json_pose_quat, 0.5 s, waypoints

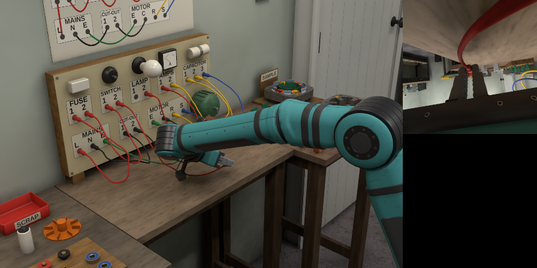R 718 -376 41, -45 -71 -54, 86 -50 -7, 10. Base. Camera 294 852 723, 34 -84 -41, -93 -37 -3
{"arm": {"position": [0.718, -0.376, 0.041], "rotation": [0.212, 0.753, 0.454, -0.428], "gripper": 0.010}, "base": [0.000, 0.000, 0.000]}

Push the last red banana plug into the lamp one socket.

{"arm": {"position": [0.714, -0.365, 0.096], "rotation": [0.235, 0.524, 0.594, -0.564], "gripper": 0.000}}
